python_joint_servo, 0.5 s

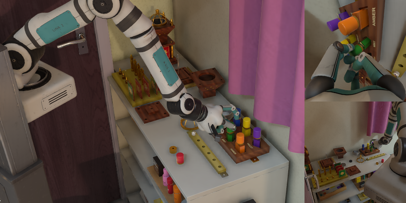R joints 57 53 104 -60 -33 -81, 510 -479 87, 71 -23 -67, 10 97 -23, 20, tips 0 -16 147, -22 7 87, -9 -14 111, -12 17 149, -39 -13 146. Torso joints 766. Base. Camera -594 -1286 1115, 57 61 -55, 69 -72 -8
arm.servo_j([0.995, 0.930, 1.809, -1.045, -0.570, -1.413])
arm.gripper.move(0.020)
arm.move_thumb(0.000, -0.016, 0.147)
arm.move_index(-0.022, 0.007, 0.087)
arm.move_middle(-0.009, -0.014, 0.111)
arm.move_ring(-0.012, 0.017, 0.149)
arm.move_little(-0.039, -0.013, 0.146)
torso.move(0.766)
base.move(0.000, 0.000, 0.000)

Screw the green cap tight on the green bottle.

arm.servo_j([0.832, 0.891, 1.913, -0.114, -0.498, -1.840])
arm.gripper.move(0.005)
arm.move_thumb(0.000, -0.003, 0.139)
arm.move_index(-0.020, 0.007, 0.093)
arm.move_middle(-0.012, -0.016, 0.105)
arm.move_ring(-0.002, 0.000, 0.140)
